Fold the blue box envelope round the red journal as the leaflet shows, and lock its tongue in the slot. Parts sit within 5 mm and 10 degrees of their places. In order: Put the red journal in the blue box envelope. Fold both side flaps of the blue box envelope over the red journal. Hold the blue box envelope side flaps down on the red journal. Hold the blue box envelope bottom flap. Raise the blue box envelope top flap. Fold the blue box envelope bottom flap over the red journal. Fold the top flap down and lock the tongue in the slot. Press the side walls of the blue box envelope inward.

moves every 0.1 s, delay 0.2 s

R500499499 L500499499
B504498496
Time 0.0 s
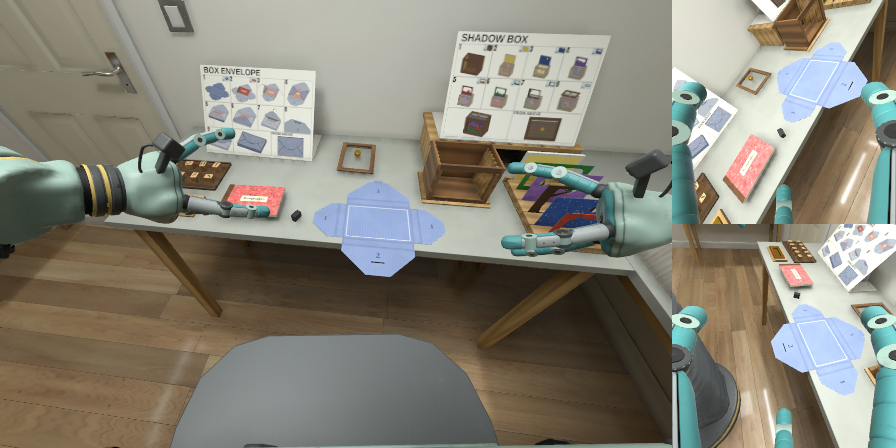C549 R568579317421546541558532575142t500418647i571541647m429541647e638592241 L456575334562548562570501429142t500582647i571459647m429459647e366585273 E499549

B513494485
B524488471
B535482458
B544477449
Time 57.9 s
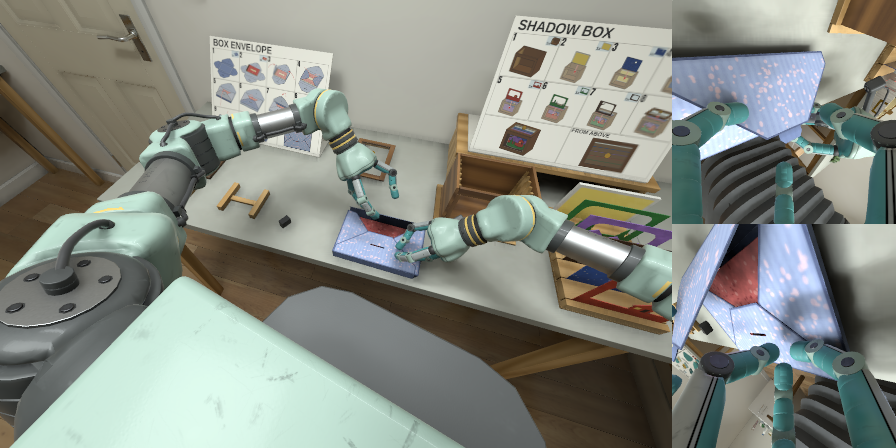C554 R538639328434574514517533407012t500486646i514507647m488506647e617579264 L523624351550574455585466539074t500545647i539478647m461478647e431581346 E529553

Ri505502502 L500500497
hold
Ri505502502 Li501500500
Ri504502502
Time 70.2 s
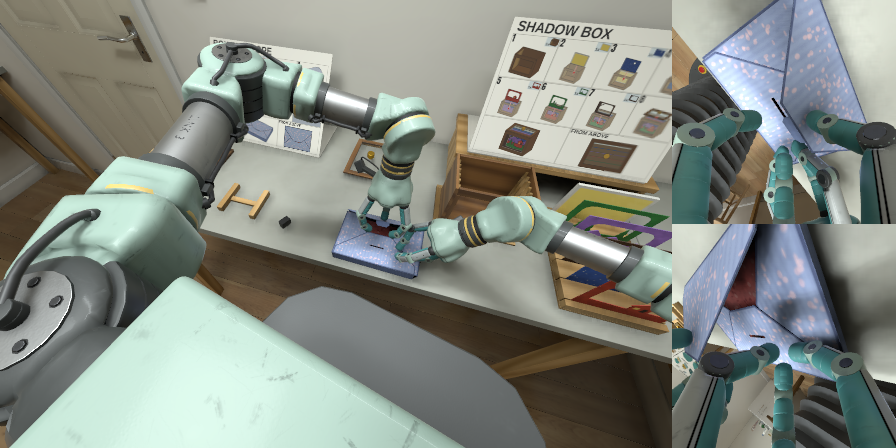C554 R538640328434574514517533407011t500486646i512507647m488506647e617579264 L526628340496599487531513594047t500532647i527484647m473484647e460554352 E529553

L497514491502499499500
L497522489505499498500
L497525492507499498500
Ri502501501 L499523497510500497500
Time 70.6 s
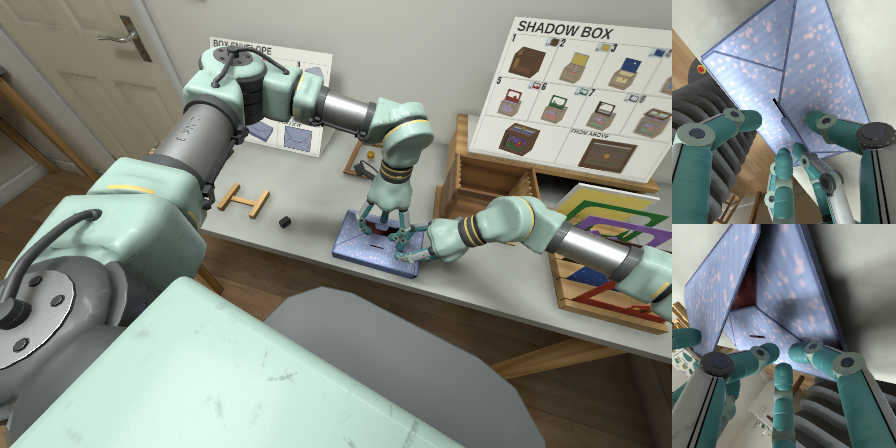C554 R538640328434574514517533407011t500486646i512507646m488506647e617579264 L525630338496599488531513594046t500531647i527484647m473484647e460555352 E529553

L499519501513500496500
L500514501514500496500t500501500
Ri501501502 L500509500511500496500
L500506499508500497500
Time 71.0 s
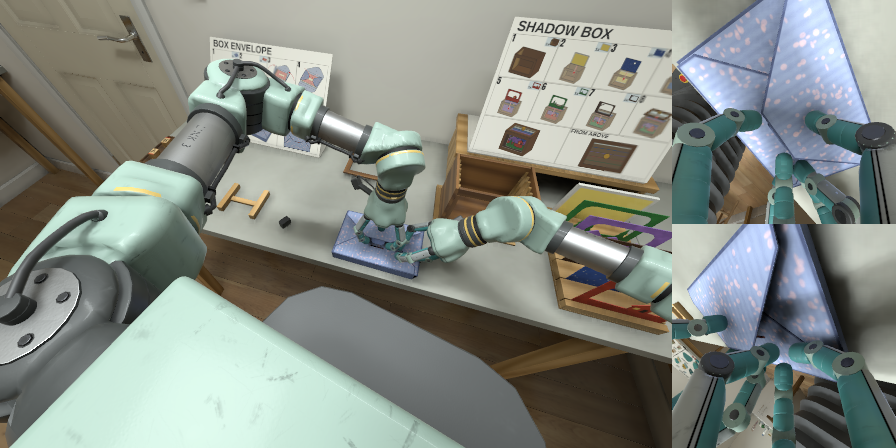C554 R538640328434574514517533407011t500486646i512507646m488506647e617579264 L525638338499600500531501595046t500530647i527484647m473484647e459559352 E529553

hold
hold
L500499499
hold
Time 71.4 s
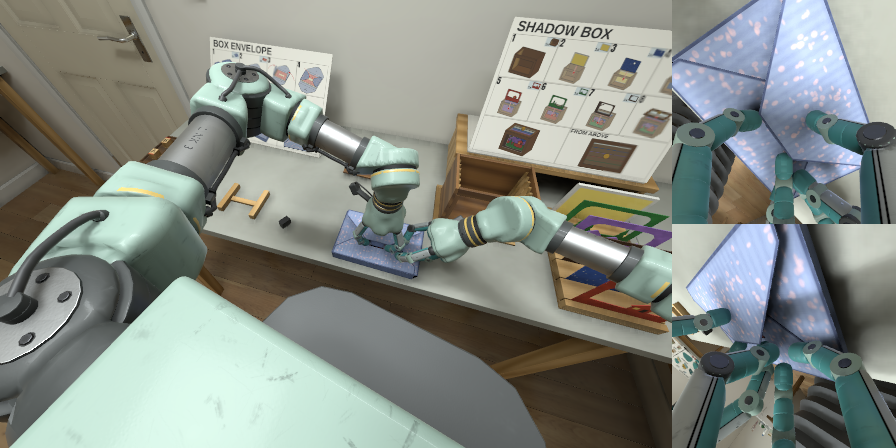C554 R538640329434574514517533407011t500486646i512507647m488506647e617579264 L525640338503600508530491595047t500531647i527484647m473484647e459560352 E529553

Ri502501500
hold
L500500499
L500500499499500500500
L500501500498500501500
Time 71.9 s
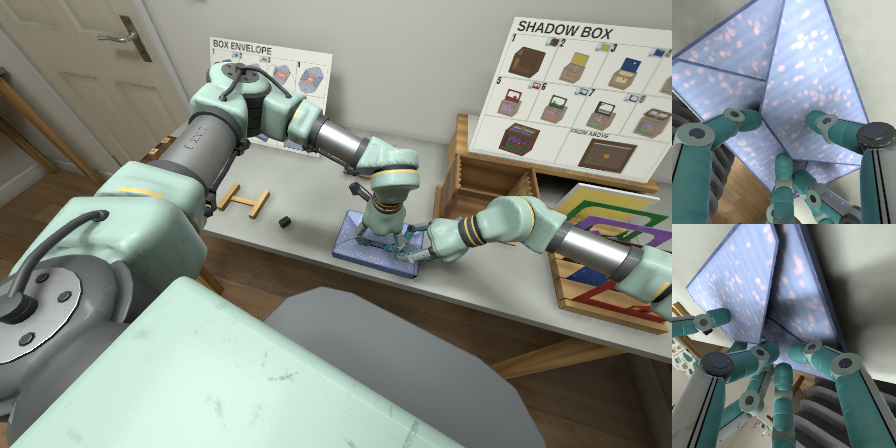C554 R538640328434574514517533407011t500486646i512507647m488506647e617579264 L525640338503600509530491595047t500531647i527484647m473484647e459560352 E529553

L500500500496500501500
L499500499495500502500
L499499497494500502500
L498499497493500502500
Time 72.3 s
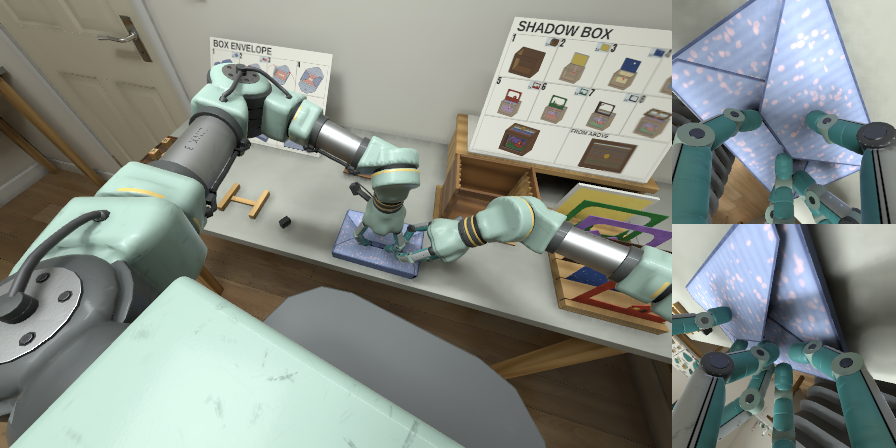C554 R538640328434574514517533407011t500486646i512507647m488506647e617579264 L525641339502600507530493595047t500531647i527484647m473484647e459561352 E529553

L498499496493500502500
L498499496493500502500
L499500495493500502500
hold
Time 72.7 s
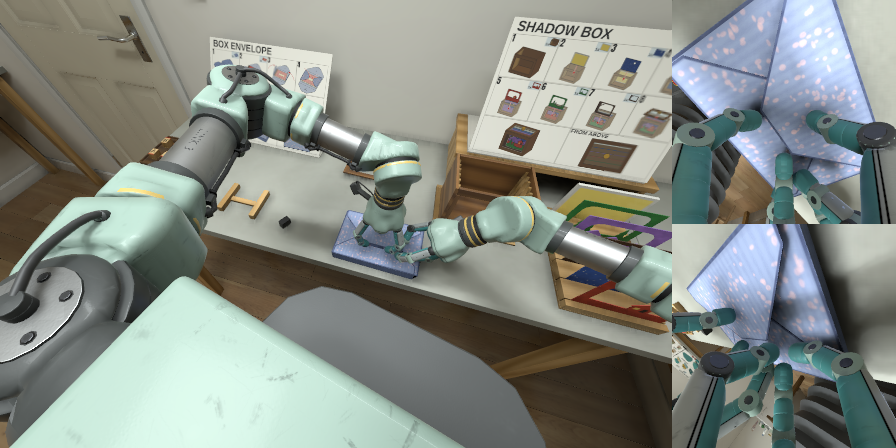C554 R538640328434574514517533407011t500486646i512507647m488506647e617579264 L525641338500600500531500595047t500532647i527484647m473484647e459561352 E529553

hold
hold
Ri501501501
hold
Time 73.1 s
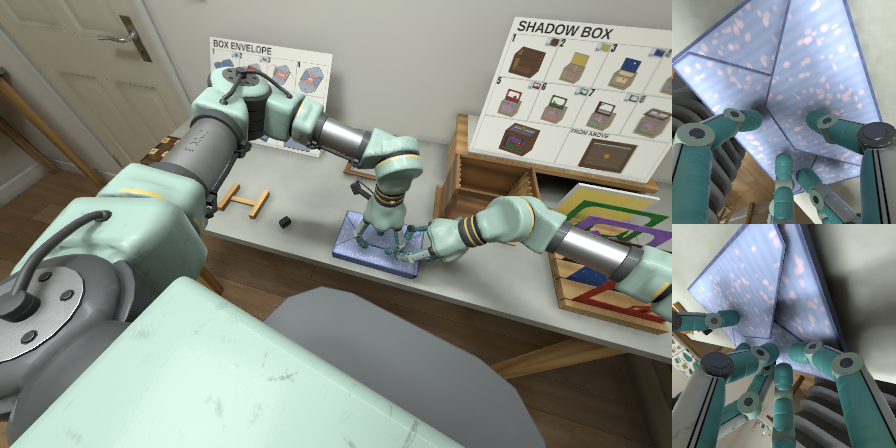C554 R538640328434574514517533407011t500486646i512507647m488506647e617579264 L525641337498600494530506595047t500532647i527484647m473484647e459562352 E529553

hold
R499491499 L499493499
R499485499 L499486499
R499484499 L500485500
Ri499500499
hold
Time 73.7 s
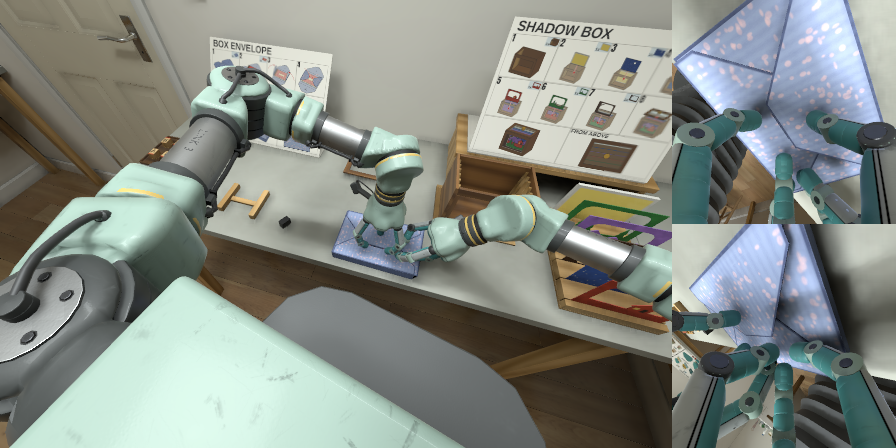C554 R538638328434574514517533407011t500486646i512507647m488507647e617578264 L525639336498600493530507595047t500532647i527484647m473484647e459561352 E529553

hold
hold
R502491500500501499500t500496500i504502500m496502500 L495491502501500497500t500504500i504498500m496498500
R504485502500503499500t500487500i511506500m489506500 L490485504503500493500t500510500i509495500m491495500
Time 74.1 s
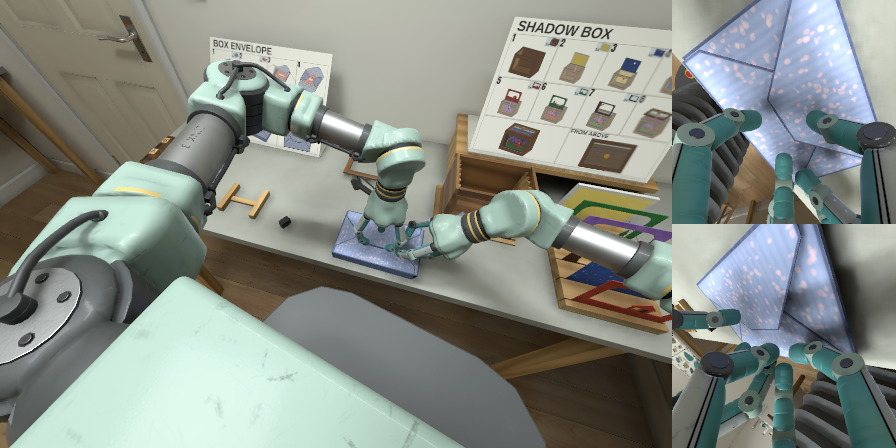C554 R538636328434574514517533407011t500486646i511507646m488507647e618577264 L525637337498600493531507595047t500532647i527484647m473484647e459560352 E529553

R507484503500505498500t500480500i518510500m482510500 L483484509505499486500
R509488504500507498500t500477500i521512500m479512500 L478488512506499482500i505497500m495497500
R510492505499509498500m485509500 L475492514506499478500
R512495506499509498500 L474494515506499477500e430510488
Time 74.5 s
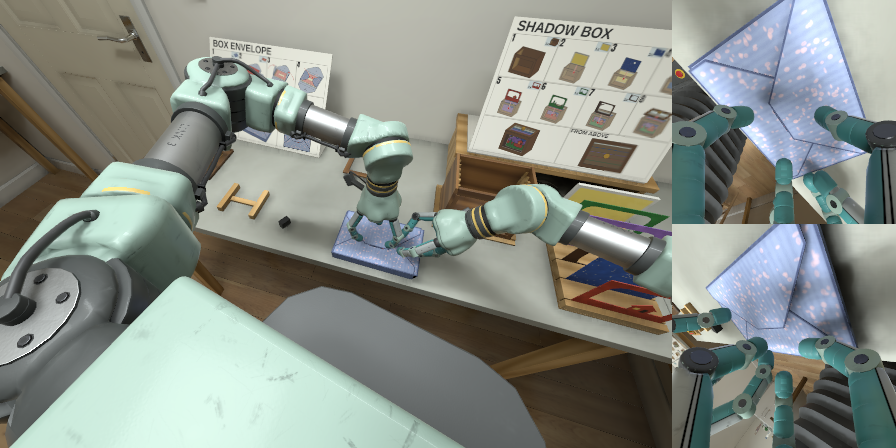C554 R539633329436575517514533407040t500470647i524514646m476514647e618575264 L522633339507600497530501595064t500541647i535480647m465480647e452558352 E529553

R512495506499509498500 L474495516507499477500e428513483
R513495506499509498500i501500500 L474495515507500477500e430514478
R512495506500509498500 L474495515507500477500e431516473
R512496505500509498500 L474495515507500477500e436513470
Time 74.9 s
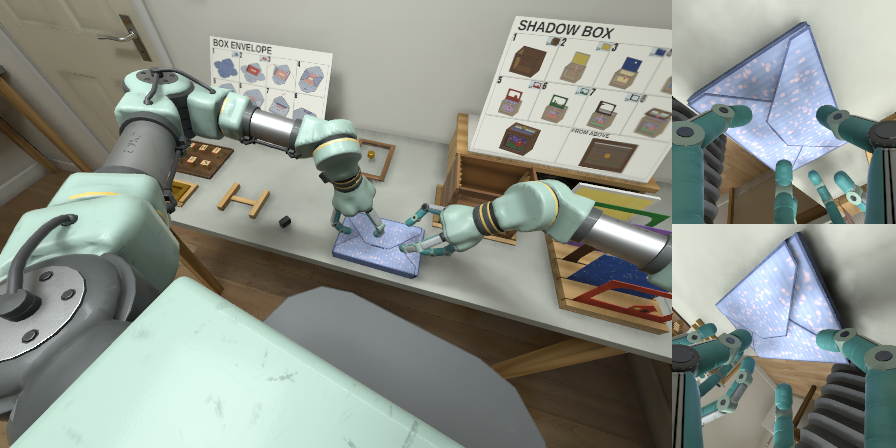C554 R544631332440577522506532405066t500459647i536521646m465520647e621572263 L515631344532595504528487595066t500542647i536479647m465480647e430561349 E529553

R511501505500508498500 L476500513507499480500
R509508503499507498500 L480507511506499483500
R507519502499505498500e497508502 L487519506504499488500
R504528501e495513503 L493527503
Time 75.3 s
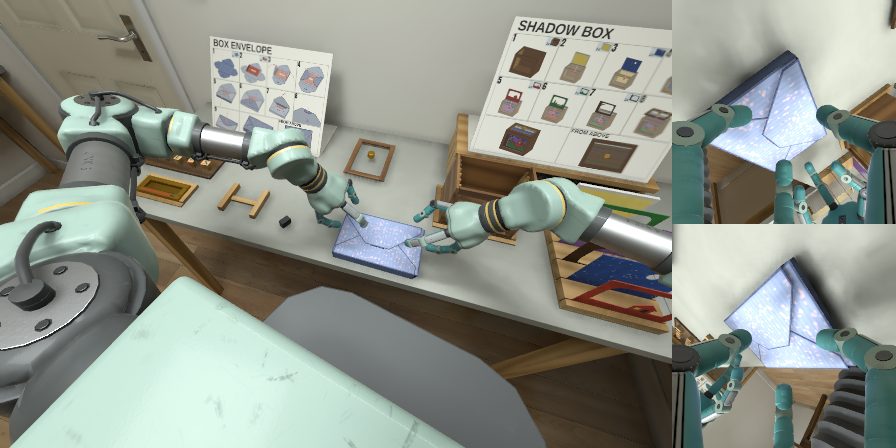C554 R548631334444578527497531405066t500459647i536521646m464521647e622570262 L507631350553584511523473594066t500542647i536479647m465480647e409566340 E529553

R500524501 L499524500
R496514501 L503514499
R493504500 L505504497
R492500500 L506500497
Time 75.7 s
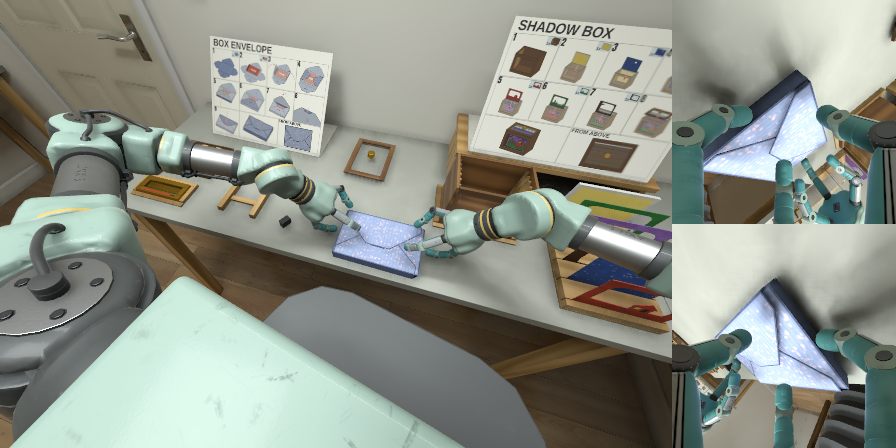C554 R549638335446579528494530405066t500459647i536521646m464521647e621573262 L505638351560579513520470593066t500542647i536479647m465480647e403570336 E529553

R492499500 L506499496
R493499501 L506499497
R495499501
R498499500
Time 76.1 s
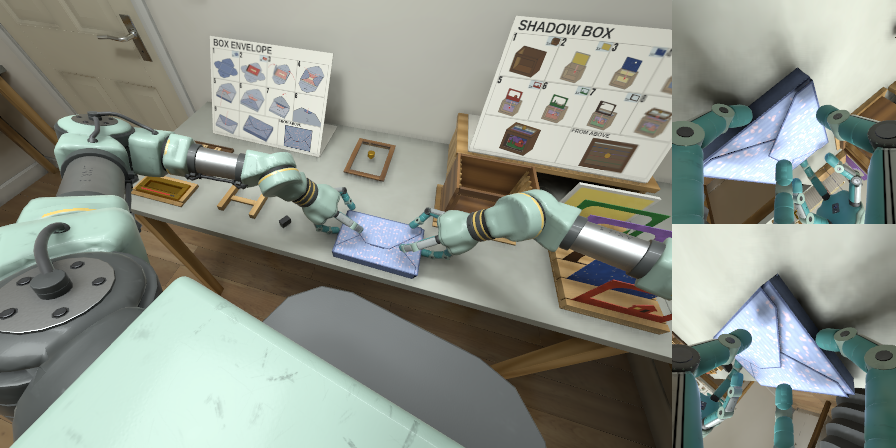C554 R546639336446579528495530405066t500459647i536521646m464521647e620574264 L507639351560579513520469593066t500542647i536479647m465480647e404572336 E529553

R502497498 L498497499
R506495496 L495495500
R506494496 L494495500
R504496497
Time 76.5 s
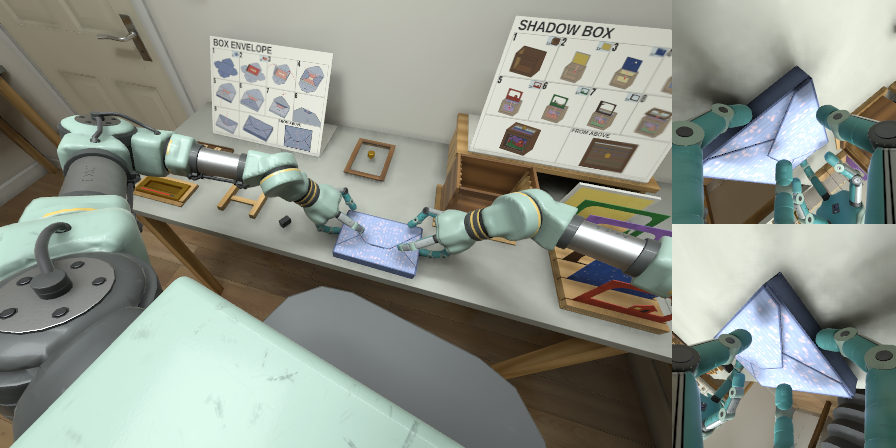C554 R546639336446579528495530405066t500459647i536521646m464521647e619574264 L507639351560579513520469593066t500542647i536479647m465480647e405572337 E529553

hold
hold
hold
hold
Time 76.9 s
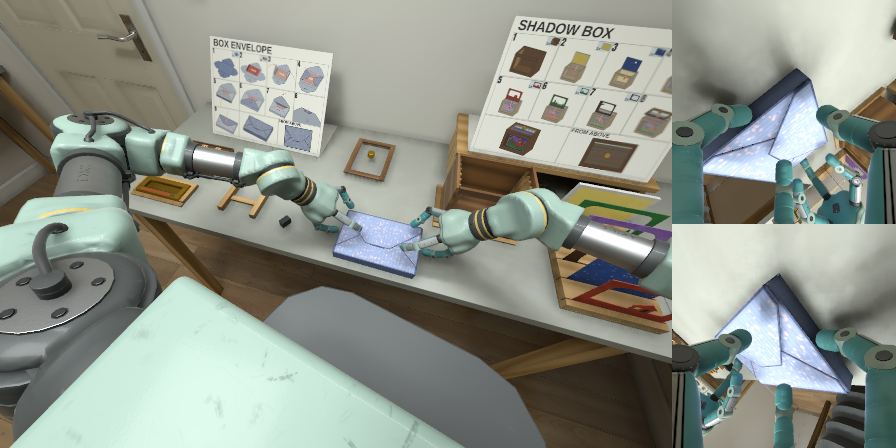C554 R547638336446579529495531405066t500459647i536521646m464521647e620573264 L506638351560579513520469593066t500542647i536479647m465480647e404571336 E529553

hold
hold
R501498498 L501498498
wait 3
R499483498t500496500i504502500m496502500 L501483499t500504500i504498500m496498500
R498467496t500489500i509506500m490506500 L501467498t500511500i509495500m490494500
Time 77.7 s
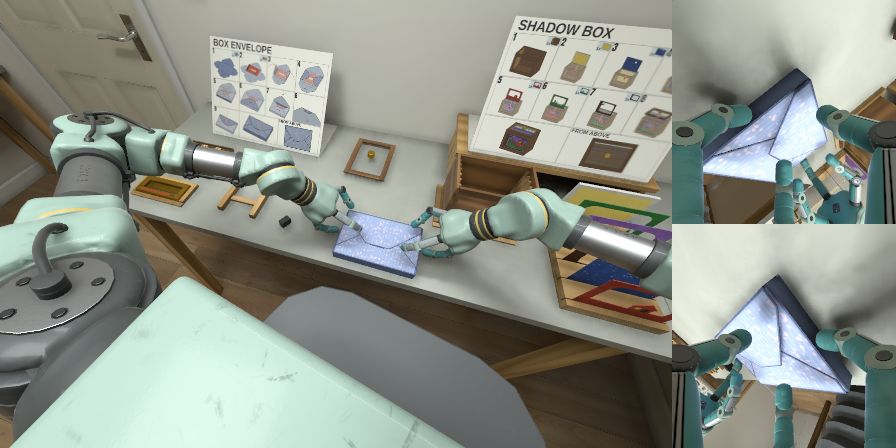C554 R547638335446579528495530405066t500459647i536521646m464521647e620573263 L506638351560579513520469593066t500542647i536479647m465480647e404571336 E529553

R499453491 L497453495i509495500
R501448486i506504500 L492448491e487476495
R503446482 L488446487e484475492
R504448481 L487449487e484477491
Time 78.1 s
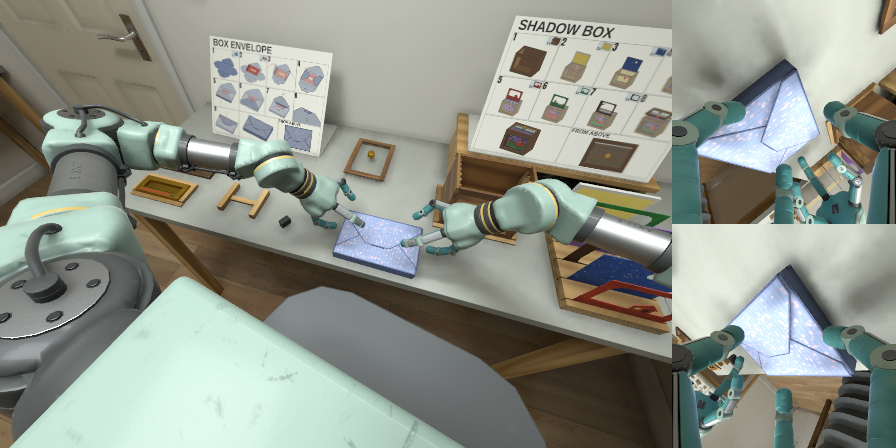C554 R547630334446579529494531405083t500450647i543525647m457525647e621568263 L506630351560579513520469593083t500550647i543475647m457475647e402568335 E529553

R503462485 L491463489e490483494
L495479494
hold
L500497499
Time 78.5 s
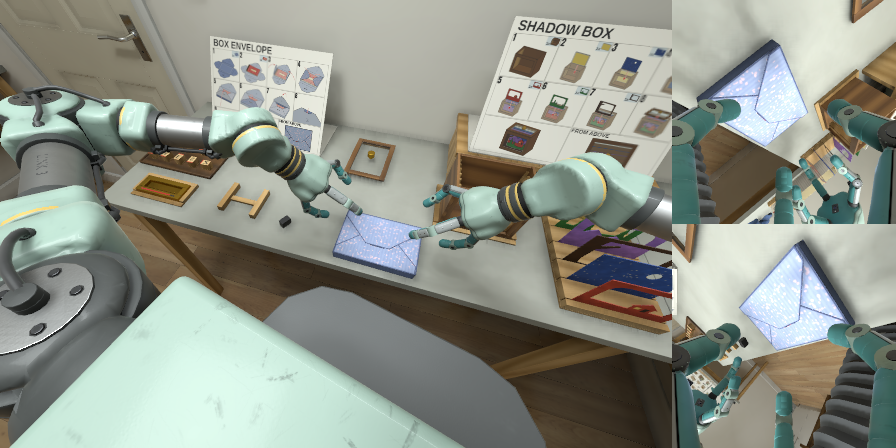C554 R548614330446579529494531405088t500448647i545526646m455526647e625559259 L502614348560579513520469593088t500552647i545474647m455474647e397560333 E529553

hold
hold
hold
hold
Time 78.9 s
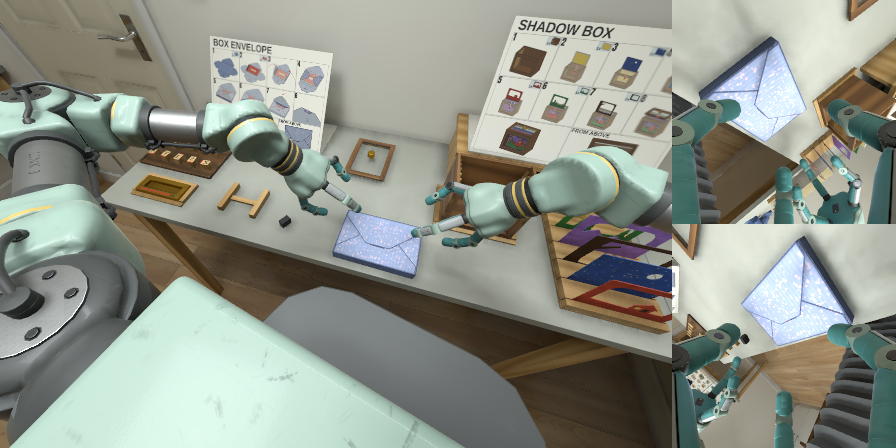C554 R548613329446579528494530405088t500448647i545526646m455526647e626558258 L502613347560579513520469593088t500552647i545474647m455474647e397559332 E529553

hold
hold
hold
hold
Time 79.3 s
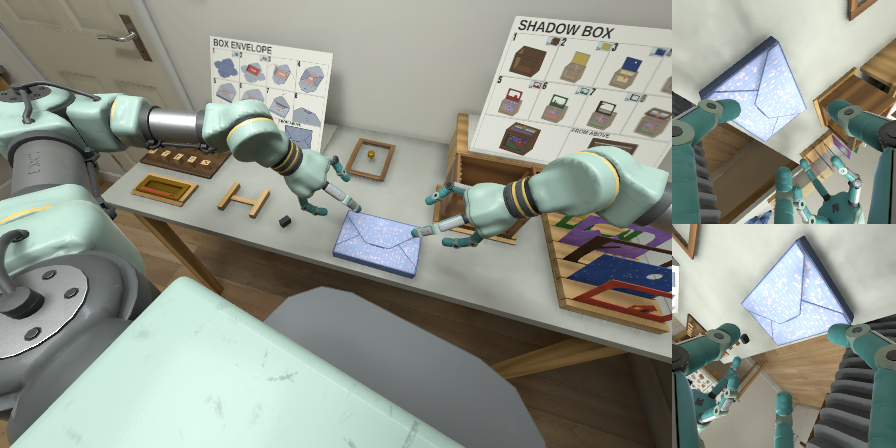C554 R548612329446579529495531405088t500448647i545526646m455526647e626558258 L502613347560579513520469593088t500552647i545474647m455474647e397559332 E529553

hold
hold
hold
hold
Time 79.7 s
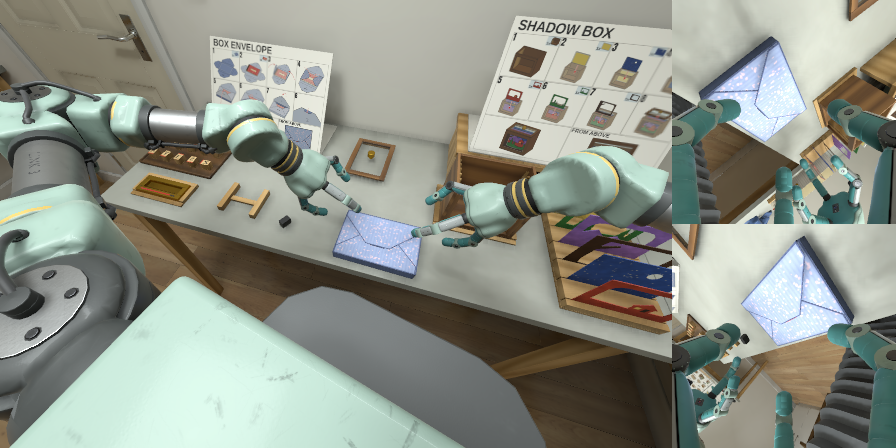C554 R548613329446579528494530405088t500448647i545526646m455526647e626558258 L502613347560579513520469593088t500552647i545474647m455474647e397559332 E529553

done
